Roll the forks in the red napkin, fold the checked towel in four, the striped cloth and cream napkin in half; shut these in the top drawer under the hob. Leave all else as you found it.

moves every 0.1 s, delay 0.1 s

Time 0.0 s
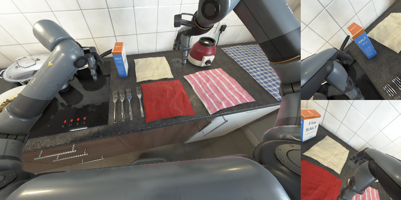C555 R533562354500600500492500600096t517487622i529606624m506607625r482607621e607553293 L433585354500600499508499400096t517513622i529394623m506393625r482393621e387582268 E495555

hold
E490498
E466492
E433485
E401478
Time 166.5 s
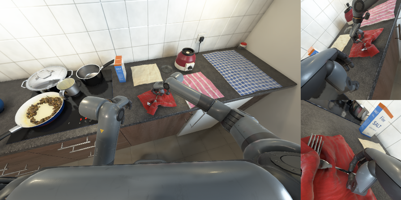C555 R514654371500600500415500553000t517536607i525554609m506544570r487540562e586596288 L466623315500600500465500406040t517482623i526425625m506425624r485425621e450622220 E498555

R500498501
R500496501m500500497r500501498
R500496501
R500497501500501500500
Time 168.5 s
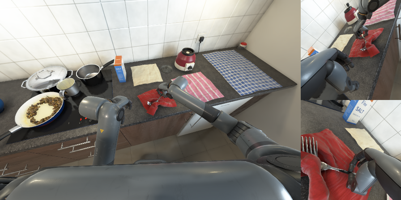C555 R523653367500600501442500581000t517536608i525554609m506545565r487542558e591601277 L466623315500600500465500406040t517482623i526425625m506425624r485425621e450622220 E498555

R507500494500512500500e502505490
R506500494500510500500
R506501493500509500500
R505500494500509500500
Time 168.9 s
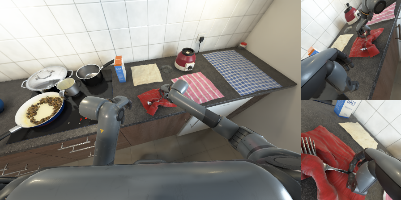C555 R526653365500600500456500590000t517536608i525554609m506545565r487542558e592604272 L466623315500600500465500406040t517482623i526425625m506425624r485425621e450622220 E498555

R505500494500509499500
R505500494500509499500
R504501494500508500500
R502500497500505500500
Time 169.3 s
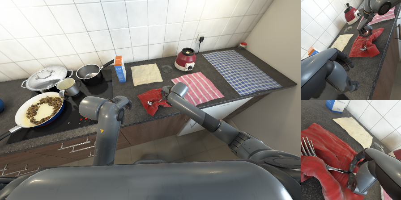C555 R528653362500600500469500595000t517536608i525554609m506545565r487542558e591606268 L466623315500600500465500406040t517482623i526425625m506425624r485425621e450622220 E498555

R501500499500502500500
R500500500
hold
hold
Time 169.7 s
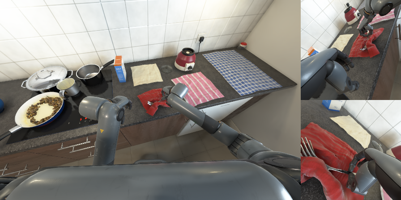C555 R529653361500600500472500596000t517536608i525554609m506545565r487542558e591607267 L466623315500600500465500406040t517482623i526425625m506425624r485425621e450622220 E498555

R500500495500504500500
R500500492500508500500
R499499491500509500500
R499499491500509499500
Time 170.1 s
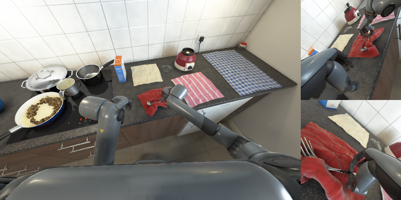C555 R528653359500600500479500598000t517536608i525554609m506545565r487542558e590609265 L466623315500600500465500406040t517482623i526425625m506425624r485425621e450622220 E498555

R499500492500508500500
R498500493500506500500
R498500495500505500500
R498501495500505500500
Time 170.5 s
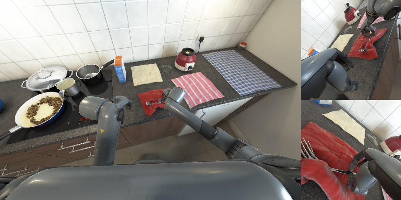C555 R528653356500600500490500599000t517536608i525554609m506545565r487542558e588611262 L466623315500600500465500406040t517482623i526425625m506425624r485425621e450622220 E498555

R497501495500505500500
R497501496500505499500
hold
R499500499500501500500
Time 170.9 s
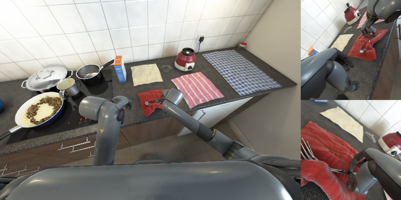C555 R527654354501600500497500600000t516536608i525554609m506545565r487542558e586613260 L466623315500600500465500406040t517482623i526425625m506425624r485425621e450622220 E498555

hold
R500500500
Rt502502499
Rt501501499i500499499
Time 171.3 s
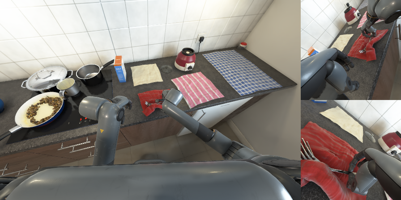C555 R527654354500600500498500600000t516536608i525554609m506545565r487542558e585613260 L466623315500600500465500406040t517482623i526425625m506425624r485425621e450622220 E498555

R500501500t500499500i500501500
Rt500499500i500502500
Rt500498500i500502500
Rt500498500
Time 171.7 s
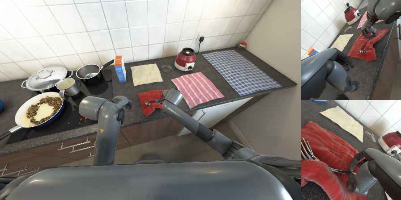C555 R527654354500600500497500600000t516536607i525556609m506545565r487542558e585613260 L466623315500600500465500406040t517482623i526425625m506425624r485425621e450622220 E498555

Rt500498500i500502500
Rt500497500i500505500m500499503r500499503
Rm500500505r500499505
Rt501498500m500499507r500499506
